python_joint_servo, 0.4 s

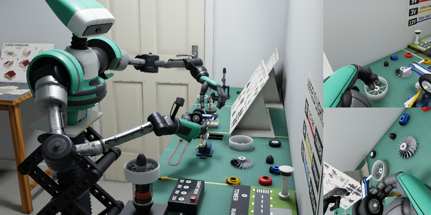R joints 33 45 -34 109 85 -37 82, 526 -36 149, -2 100 1, 84 2 -54, 41, tips 16 18 124, 24 75 125, 6 73 125, -10 43 56, -22 41 51. L joints 68 61 -59 107 80 -45 36, 560 131 157, 0 -52 -86, -96 23 -14, 56, tips 15 -11 125, 24 -82 125, 6 -82 126, -10 -40 66, -21 -39 59. Torso joints 232. Base. Camera 764 -1401 617, -25 92 -29, 97 26 -2
right.servo_j([0.571, 0.780, -0.588, 1.909, 1.486, -0.637, 1.438])
right.gripper.move(0.041)
right.move_thumb(0.016, 0.018, 0.124)
right.move_index(0.024, 0.075, 0.125)
right.move_middle(0.006, 0.073, 0.125)
right.move_ring(-0.010, 0.043, 0.056)
right.move_little(-0.022, 0.041, 0.051)
left.servo_j([1.189, 1.060, -1.028, 1.872, 1.389, -0.788, 0.635])
left.gripper.move(0.056)
left.move_thumb(0.015, -0.011, 0.125)
left.move_index(0.024, -0.082, 0.125)
left.move_middle(0.006, -0.082, 0.126)
left.move_ring(-0.010, -0.040, 0.066)
left.move_little(-0.021, -0.039, 0.059)
torso.move(0.232)
base.move(0.000, 0.000, 0.000)

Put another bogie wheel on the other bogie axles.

right.servo_j([0.574, 0.775, -0.593, 1.909, 1.478, -0.636, 1.445])
right.gripper.move(0.044)
right.move_thumb(0.016, 0.017, 0.124)
right.move_index(0.024, 0.076, 0.125)
right.move_middle(0.006, 0.074, 0.125)
right.move_ring(-0.011, 0.042, 0.056)
right.move_little(-0.021, 0.041, 0.052)
left.servo_j([1.189, 1.061, -1.028, 1.872, 1.390, -0.787, 0.634])
left.move_thumb(0.014, -0.011, 0.125)
left.move_index(0.024, -0.081, 0.125)
